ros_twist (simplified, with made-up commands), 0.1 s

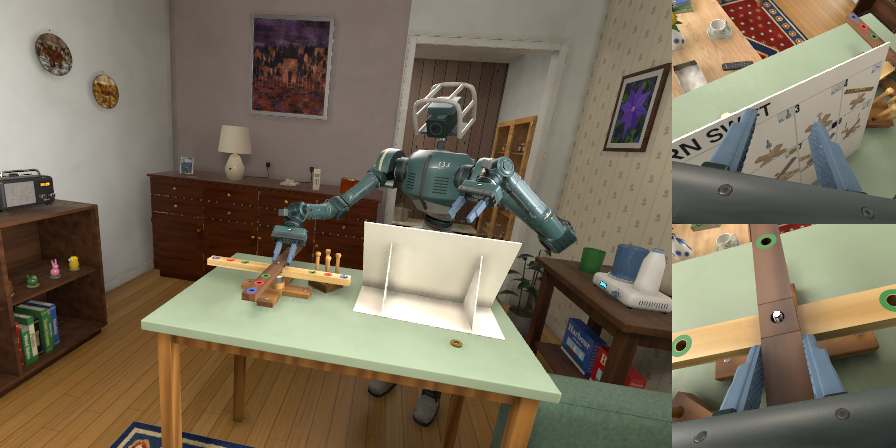R 716 -190 873, 66 39 -64, 50 -86 0, 36. L 467 269 1089, 73 -19 -65, -25 -97 0, 50. Base. Camera 1426 570 1264, -77 -60 -24, -63 77 9

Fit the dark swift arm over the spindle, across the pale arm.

right_twist: {linear: {x: 0.001, y: -0.006, z: -0.027}, angular: {x: 0.00, y: 0.00, z: 0.00}}
right_gripper: {position: 0.000}
left_twist: {linear: {x: 0.000, y: 0.000, z: 0.000}, angular: {x: 0.00, y: 0.00, z: 0.00}}
left_gripper: {position: 0.050}
cmd_vel: {linear: {x: 0.000, y: 0.000}, angular: {z: 0.00}}
